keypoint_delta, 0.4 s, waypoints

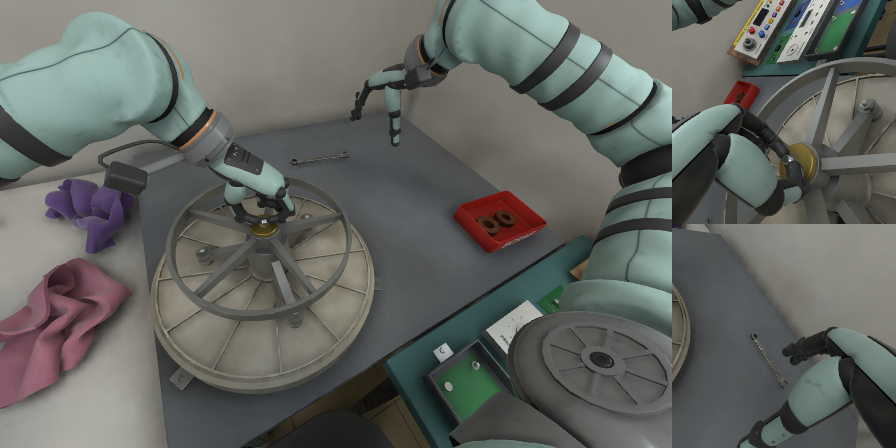R 93 228 430, 1 100 0, -63 1 78, 81, tips 13 -11 103, 20 89 104, 6 89 105. L -68 283 240, 0 100 0, -100 0 -6, 3, tips 19 -27 91, 15 -49 92, 6 -37 53. Base. Head -30 38. Camera 434, 8 75 65, 99 -11 0

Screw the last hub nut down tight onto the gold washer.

R500499499t500500500i500500500m500500500 L501501499504501504495501497t499497499i500502499m500500500 B500500500 E499500
